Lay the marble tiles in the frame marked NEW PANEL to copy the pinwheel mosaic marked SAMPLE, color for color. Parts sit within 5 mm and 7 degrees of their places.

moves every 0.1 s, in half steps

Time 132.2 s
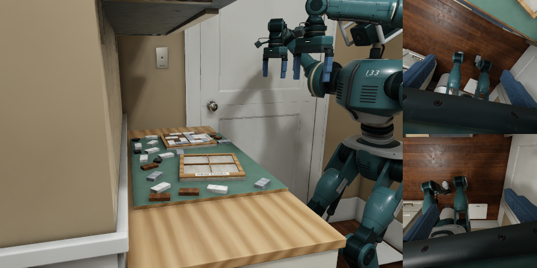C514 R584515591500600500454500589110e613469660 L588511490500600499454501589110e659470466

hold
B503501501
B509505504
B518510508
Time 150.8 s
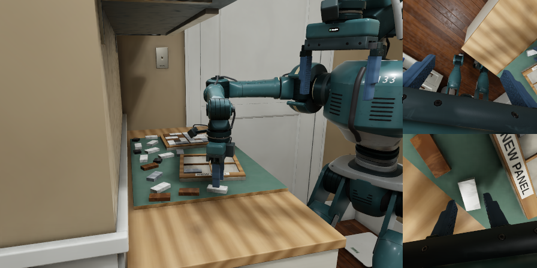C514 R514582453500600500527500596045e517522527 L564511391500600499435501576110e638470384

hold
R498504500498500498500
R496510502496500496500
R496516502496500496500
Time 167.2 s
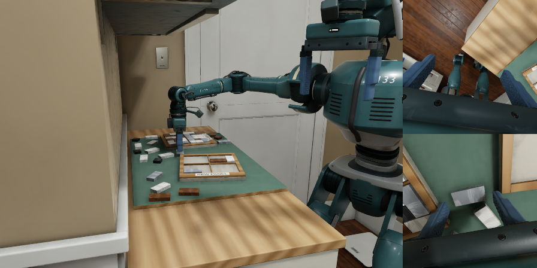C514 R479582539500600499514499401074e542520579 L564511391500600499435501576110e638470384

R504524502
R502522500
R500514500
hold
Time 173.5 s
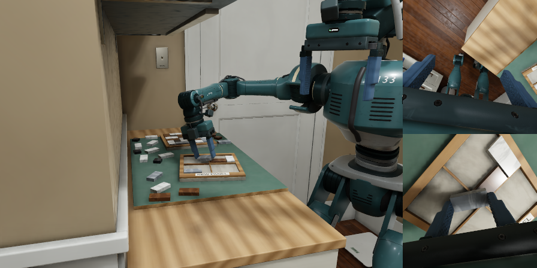C514 R505580507526597500586477453058e533525569 L564511391500600499435501576110e638470384

R500468498499496510500
R507466491497488514500
R523472480495472516500
R538484467493456517500
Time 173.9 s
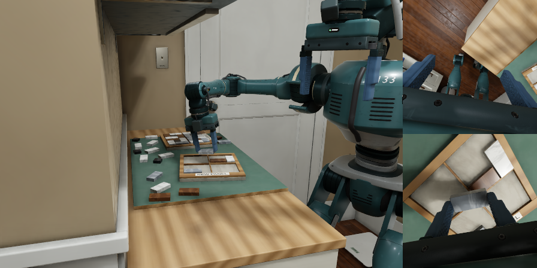C514 R507573505516599500592485464058e534523571 L564511391500600499435501576110e638470384

R551502456491442515500
R549516458493444515500
R534522472497460514500
R517522485499478510500
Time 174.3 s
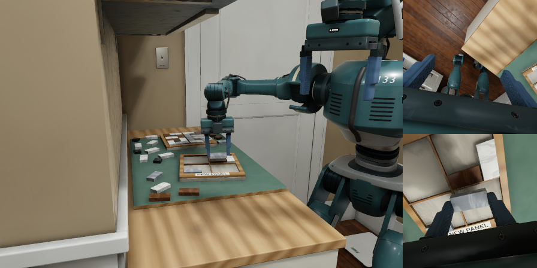C514 R517576497504600500600496501058e533524570 L564511391500600499435501576110e638470384

R506518494498492506500
R500512500498498504500
hold
hold
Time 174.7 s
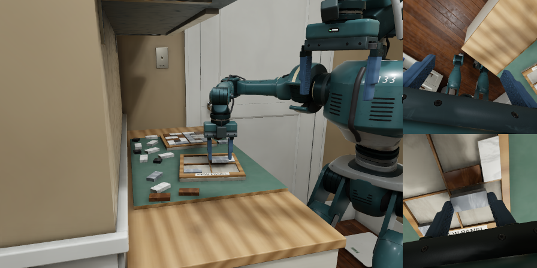C514 R518579496500600499600500506058e533524570 L564511391500600499435501576110e638470384

R500500500
hold
R500502500
R500506498498500500500
R498508498
R500510498
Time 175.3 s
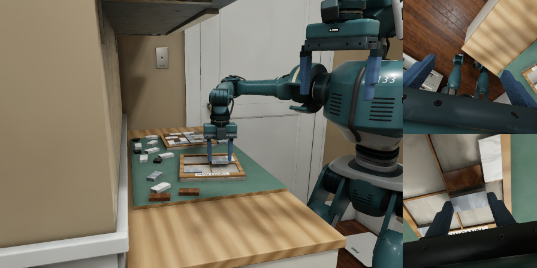C514 R517580496500600498600500506058e533524570 L564511391500600499435501576110e638470384

R500510500
R500510500
R498510502
R496508504
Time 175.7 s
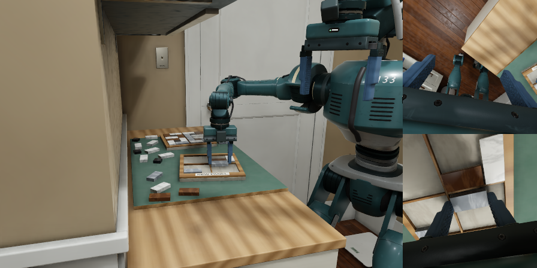C514 R517582496500600498600500506058e533525570 L564511391500600499435501576110e638470384

R496506504
R498504500
hold
R500500500
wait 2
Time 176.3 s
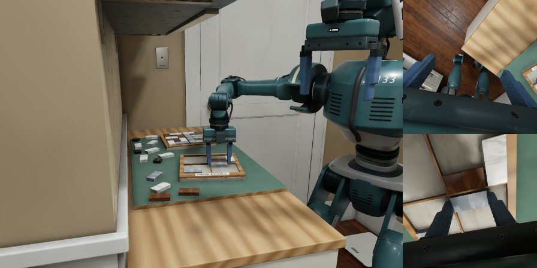C514 R517583497500600498600500506058e534525570 L564511391500600499435501576110e638470384

R500500500500500500510
hold
hold
hold
hold
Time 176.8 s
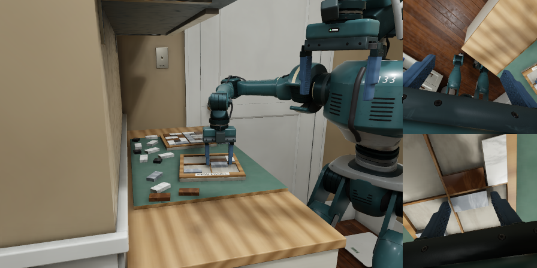C514 R517583497500600498600500506068e534525570 L564511391500600499435501576110e638470384

R500496500
R500488500
R498480502500502500500
R492474505500504500500
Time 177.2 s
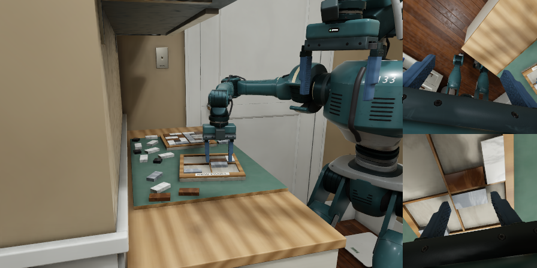C514 R516580497500600498600500505068e534524571 L564511391500600499435501576110e638470384

R475474516500516500500
R452478531500530500500
R425486551500544500500
R404494565502556500500
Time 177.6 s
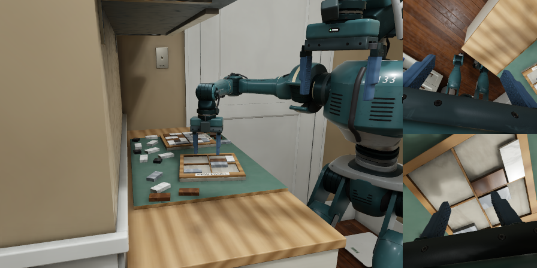C514 R504576505500600498598500478068e536523573 L564511391500600499435501576110e638470384

R395500572502562500500
R393502574502564500500
R393504574502564500500
R393510572502564502500
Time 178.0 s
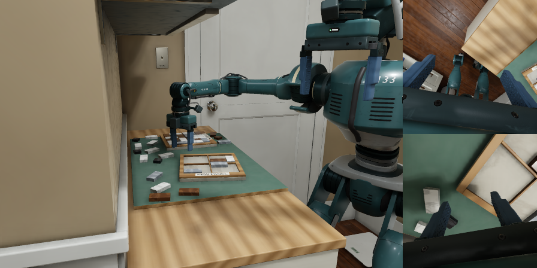C514 R480576521501600499576499435068e535523573 L564511391500600499435501576110e638470384

R406516563502556502500e478504477
R425518549502544502500
R452514531500528502500
R477514516500514502500
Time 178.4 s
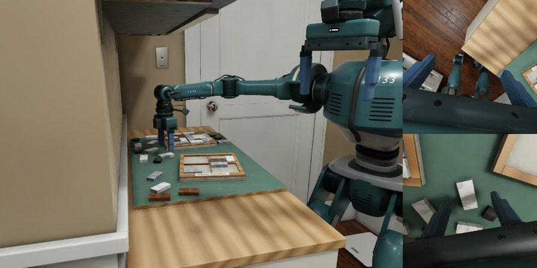C514 R466579530500600498554498416068e532524568 L564511391500600499435501576110e639470384

R492508505502504502500
hold
hold
hold
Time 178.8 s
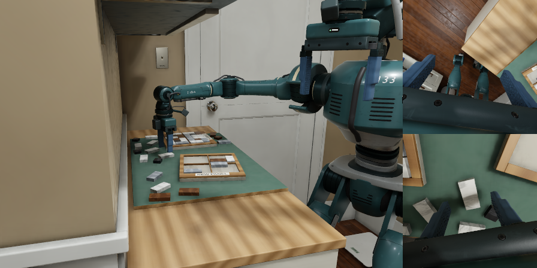C514 R466580531500600499554500416068e531525567 L564511391500600499435501576110e638470384

R500504500500500500477
R500508500
R500514500
R500516500
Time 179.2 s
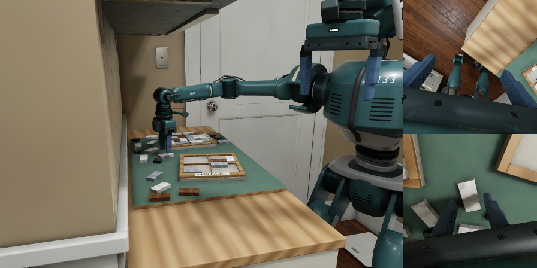C514 R466582531500600499553500416045e531525567 L564511391500600499435501576110e638470384

R502518500
R502518500
R500514500
R498508500498500500500
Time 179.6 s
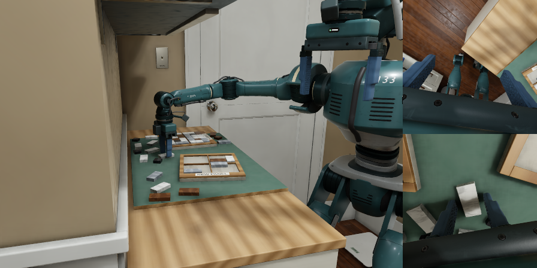C514 R466586531500600499554499416045e531526567 L564511391500600499435501576110e638470384

R500504498
hold
R500500500
hold
R500500500500500500477
hold
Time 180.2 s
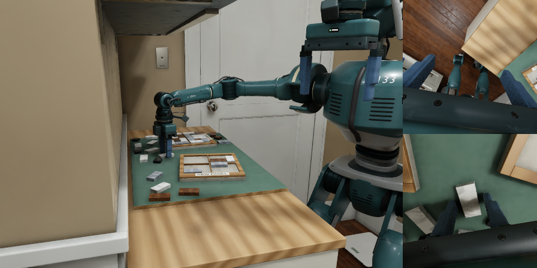C514 R466586531500600499554499416045e531526567 L564511391500600499435501576110e638470384

hold
hold
hold
hold
R500498500500500500493
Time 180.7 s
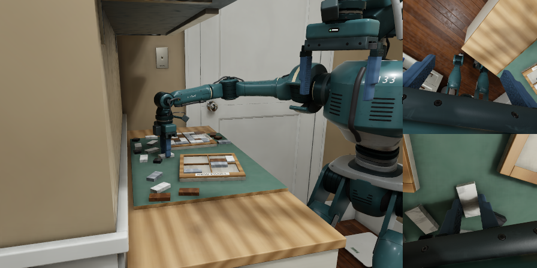C514 R466586530500600499554499416028e531526567 L564511391500600499435501576110e638470384

R500492500500500500504
R500482500
R500472500500498500500
R506464498500496500500
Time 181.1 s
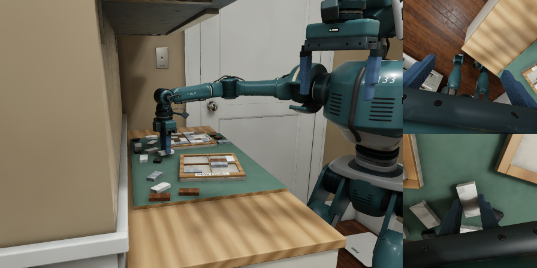C514 R466581530500600498554499416028e531525568 L564511391500600499435501576110e638470384

R524468492502484500500
R547476485502468500500
R578484474500448500500
R604494469500432498500
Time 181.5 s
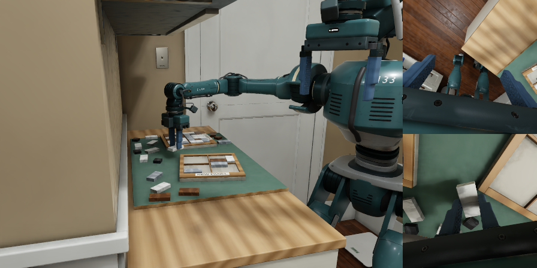C514 R479577526499600500577501437028e536522573 L564511391500600499435501576110e638470384

R618500464500424498500
R622502461498422498500
R614502464500426498500
R600504469500436498500
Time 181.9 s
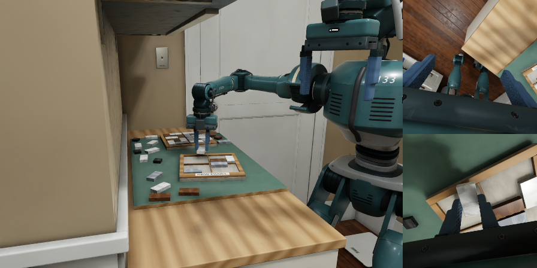C514 R504577519499600500599501488028e544519582 L564511391500600499435501576110e638470384

R571506477500454498500
R539506487500474498500
R516506493500488498500
R504504498
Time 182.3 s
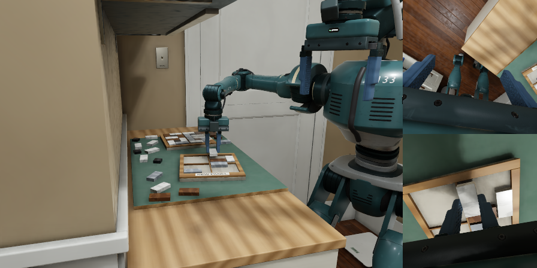C514 R512578516500600500600500506028e546518583 L564511391500600499435501576110e638470384

hold
hold
R500502500
R500504500498500500500
R502508500
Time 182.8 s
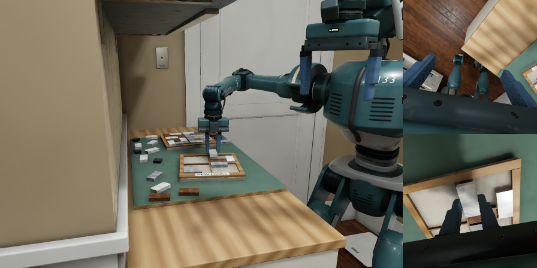C514 R512579516500600499600500506028e546518583 L564511391500600499435501576110e638470384

R502510500
R502510500
R500510498
R500510498
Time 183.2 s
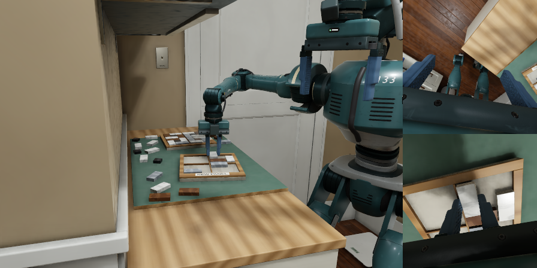C514 R512582516500600499600501506028e546518583 L564511391500600499435501576110e638470384

R498510500
R496508502
R496506502
hold
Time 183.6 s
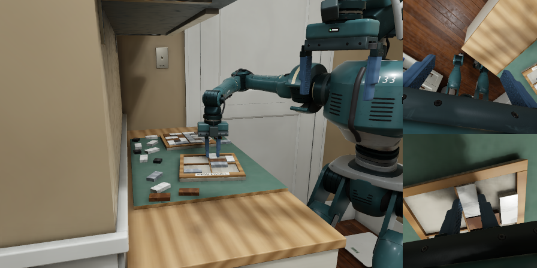C514 R512583516500600499600500506028e546518583 L564511391500600499435501576110e638470384

hold
R500500500500500500517
hold
hold
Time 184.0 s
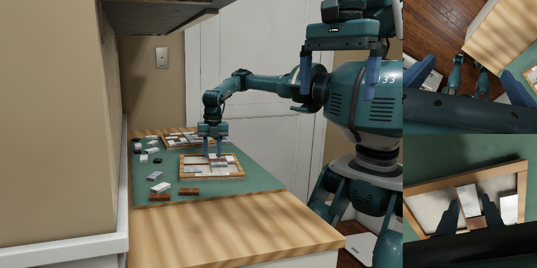C514 R512583517500600499600500506042e546518583 L564511391500600499435501576110e638470384

hold
hold
R500496500
R500488500
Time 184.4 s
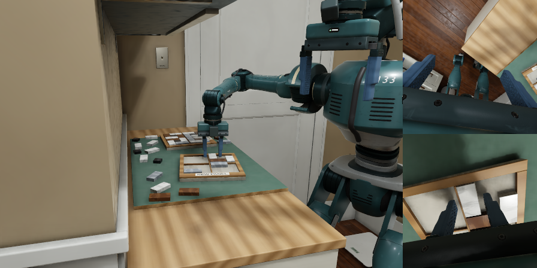C514 R512583517500600499600500506045e546518583 L564511391500600499435501576110e638470384

R498478496500498500500
R497472490500494500500
R490474467500480500500
R477480435500460500500
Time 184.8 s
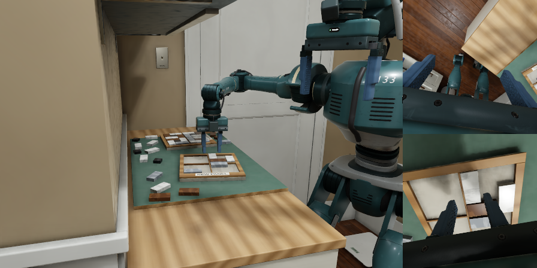C514 R510577511500600499599500517045e543519581 L564511391500600499435501576110e638470384

R465488402500438500500
R455496375500422500500e412534396
R452500359500412500500
R450500355500410500500
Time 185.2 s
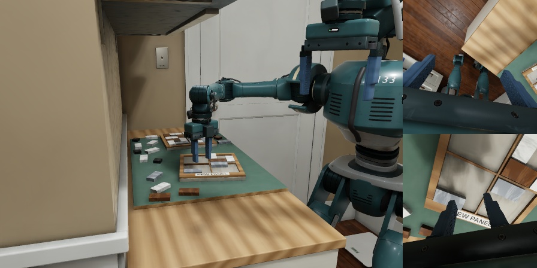C514 R501576483501600499571500570045e526526558 L564511391500600499435501576110e638470384

R452506359498410500500
R452512359498410502500
R457518377498422502500
R467524402498438502500
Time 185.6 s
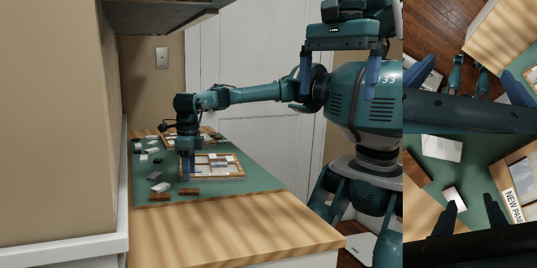C514 R492578455502600499517501598045e518530528 L564511391500600499435501576110e638470384

R478522439498460502500
R488518473498480502500
R493512492
hold
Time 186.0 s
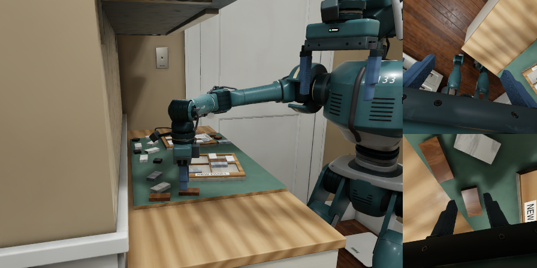C514 R489582449501600499503501600045e518531518 L564511391500600499435501576110e638470384

hold
hold
R500506502502500500500
R498512502502500502500
R498516502
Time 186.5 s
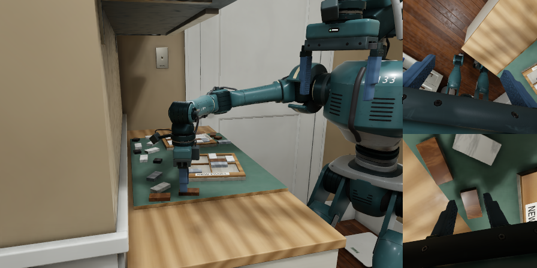C514 R489583449500600499503501600045e518532518 L564511391500600499435501576110e638470384

R500516502
R500514500
R500510500
hold
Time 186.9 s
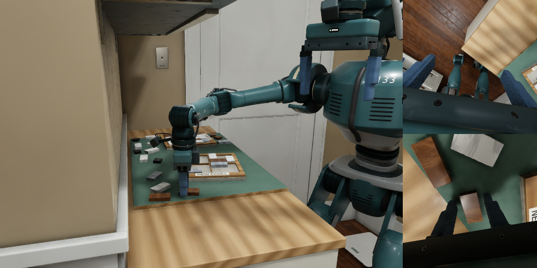C514 R489586449500600499503501600045e518533519 L564511391500600499435501576110e638470384

hold
hold
R500500500500500500477
hold
hold
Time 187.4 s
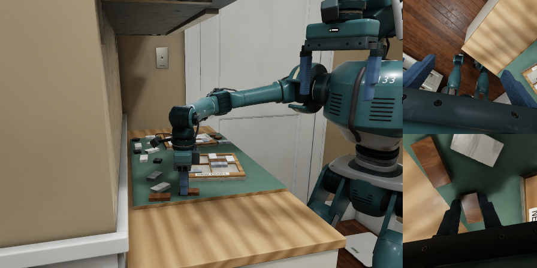C514 R489586449500600499503501600029e518533519 L564511391500600499435501576110e638470384

hold
hold
hold
R500494500500500500493
R500486500
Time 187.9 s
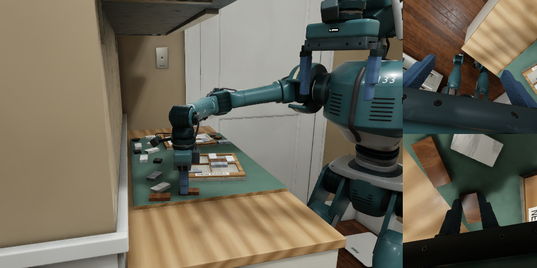C514 R489585449500600499503501600028e518533519 L564511391500600499435501576110e638470384

R500476500
R500468502
R505466514500498500500
R514470533
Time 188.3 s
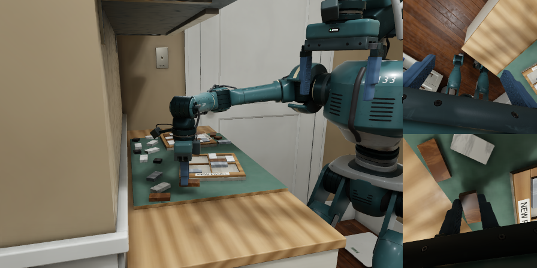C514 R490579451500600499502501600028e517530520 L564511391500600499435501576110e638470384

R526480562500498500504
R541490591
R548500611500496498500
R552500619
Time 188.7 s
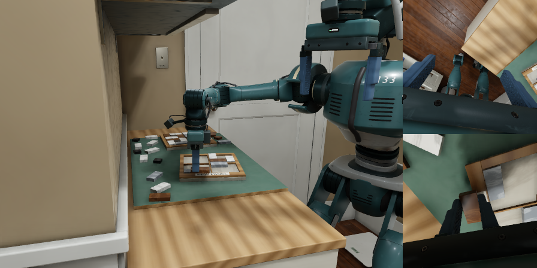C514 R499577472499600499500501600028e519529540 L564511391500600499435501576110e638470384

R553500621502496498500
R552500619502496498500
R555500620502496498500
R553500623500496500500
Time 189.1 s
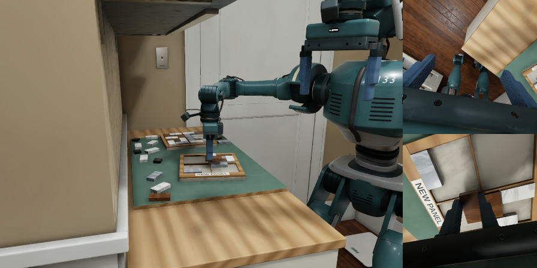C514 R510577498499600500498500600028e531525567 L564511391500600499435501576110e638470384

R550500615500494500500
R545502605
R536504582502498498500
R521506549e547486535
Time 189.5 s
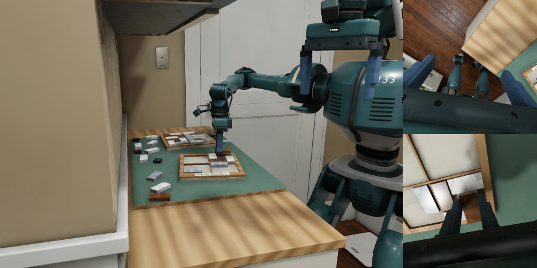C514 R518578519499600500495500600028e549516585 L564511391500600499435501576110e638470384

R510506525
R503504510500498500500
R500504502
hold
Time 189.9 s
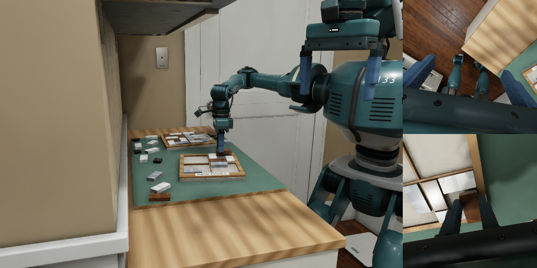C514 R519579521499600500494500600028e552516588 L564511391500600499435501576110e638470384

hold
hold
R502502500
R504506502
R504508502498500502500
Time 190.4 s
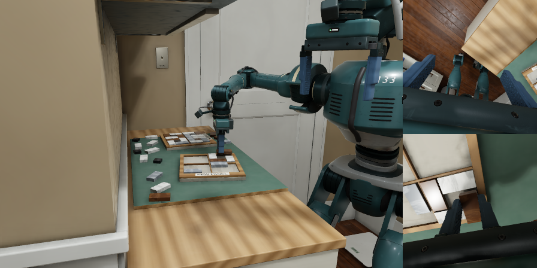C514 R520580521499600500494500600028e553516588 L564511391500600499435501576110e638470384

R500510500
R500510498
R498510498
R500510500
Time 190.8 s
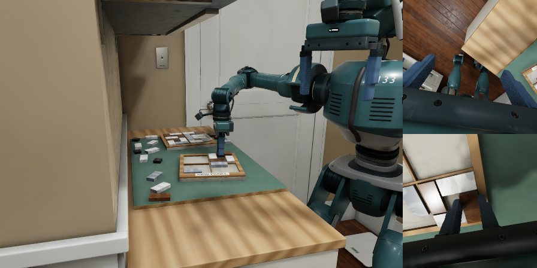C514 R519582521499600499494501600028e553516588 L564511391500600499435501576110e638470384

R502510502
R502506502
R502504502
hold
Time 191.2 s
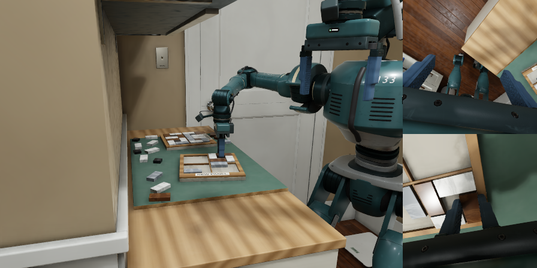C514 R520583521498600499494501600028e553516588 L564511391500600499435501576110e638470384

hold
R500500500
hold
hold
R500500500500500500517
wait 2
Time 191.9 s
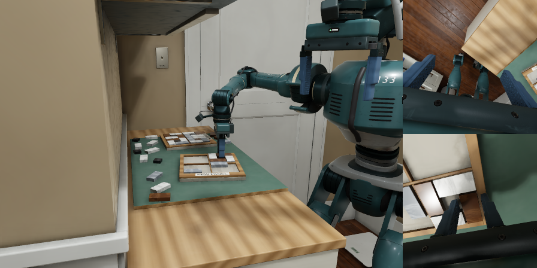C514 R520583521499600499494501600041e553516588 L564511391500600499435501576110e638470384

hold
R500496500
R500490500
R498482500
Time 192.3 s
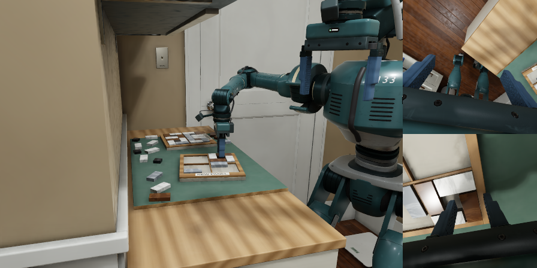C514 R520582521499600499494501600045e553515588 L564511391500600499435501576110e638470384

R494474498
R476472498500502500500
R448476496500506500500
R415484494502508500500
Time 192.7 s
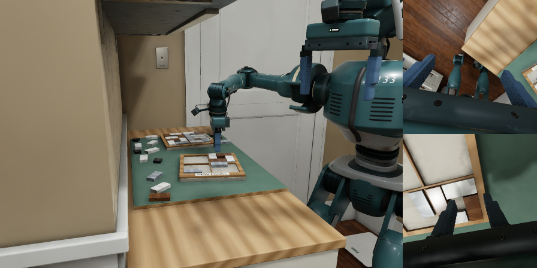C514 R514577521498600499496501600045e551516586 L564511391500600499435501576110e638470384

R391496492502510498500
R377502489500512498500
R373502489500512500500
R373504489500512502500
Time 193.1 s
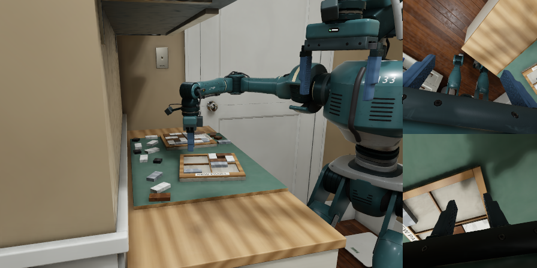C514 R488576518500600499505501600045e537522575 L564511391500600499435501576110e638470384

R375510491500512502500e439522424
R385516492500510502500e444516422
R407522494502508502500e457514429
R438522496e472510448
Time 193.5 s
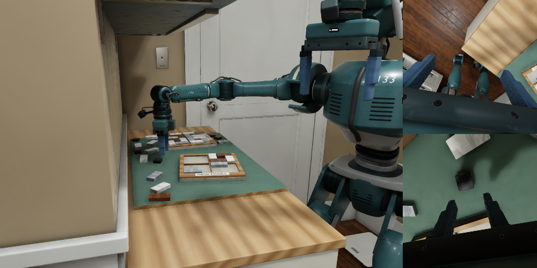C514 R464579516501600499513501599045e526526558 L564511391500600499435501576110e638470384

R468518498
R488512501500502502500
R496506500500502502500
hold
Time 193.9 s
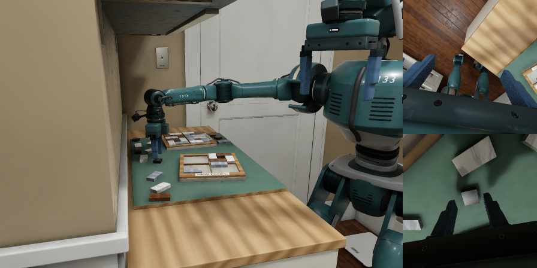C514 R460582515500600499514501599045e524527554 L564511391500600499435501576110e639470384

hold
hold
R500506502
R500512502
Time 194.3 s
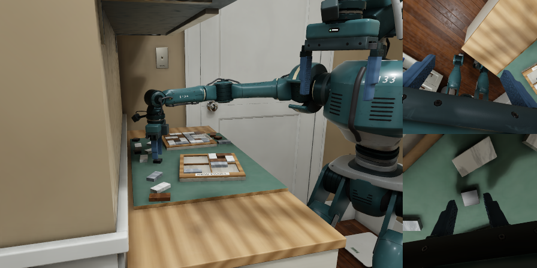C514 R460582515500600499514501599045e524527555 L564511391500600499435501576110e638470384

R500516502
R500518500
R500514498
R500508500
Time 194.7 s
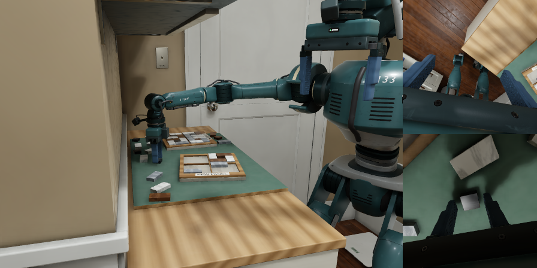C514 R460586515500600499514501599045e524528554 L564511391500600499435501576110e638470384

hold
hold
hold
R500500500500500500477
hold
